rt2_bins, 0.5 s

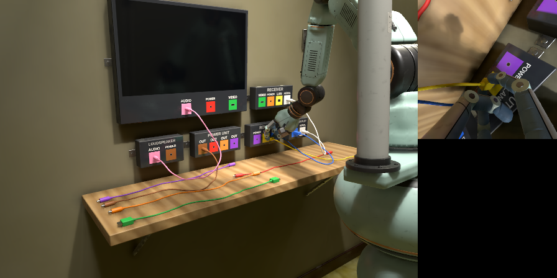R 526 -136 897, 69 6 -72, 72 5 69, 23, tips 0 28 102, 17 -1 145, -13 -3 143. Base. Camera -368 763 1171, 81 -54 -22, -56 -83 -1

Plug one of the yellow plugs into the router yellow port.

0 131 128 128 128 128 128 240 128 128 128 128 128 128 128 128 128 128 128 128
